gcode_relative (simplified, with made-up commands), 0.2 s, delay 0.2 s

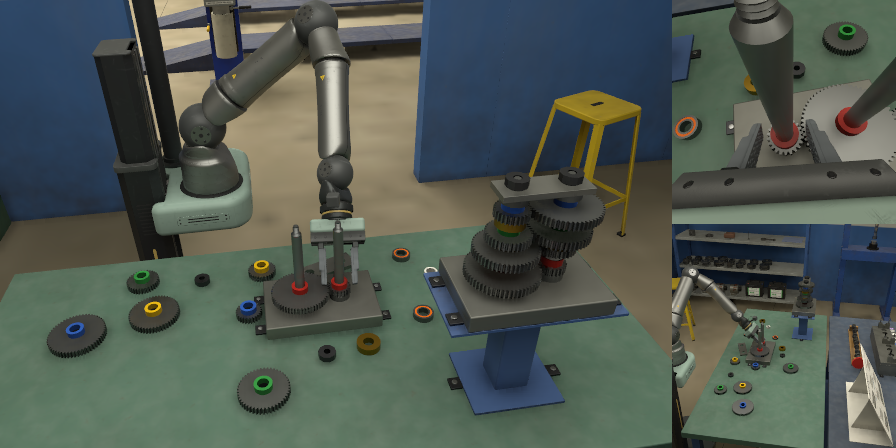R 306 -472 72, -9 -71 -70, -99 12 0, 51. Base. Camera 170 -1362 797, 12 83 -55, 99 -16 -2

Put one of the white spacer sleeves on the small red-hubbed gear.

G91 G1 X28.2 Y23.4 Z6.4 A0.0 B0.0 C2.9 S50.6
